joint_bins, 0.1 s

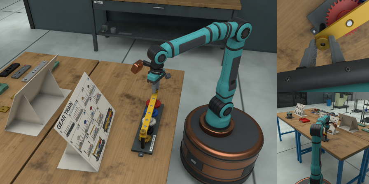R joints -36 -2 100 0 82 63, 524 337 980, 0 1 -100, 46 89 1, 26. Base. Camera 450 1478 1818, 12 -79 -60, -99 -15 0

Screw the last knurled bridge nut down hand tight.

128 128 128 128 128 160 37 128 128 128
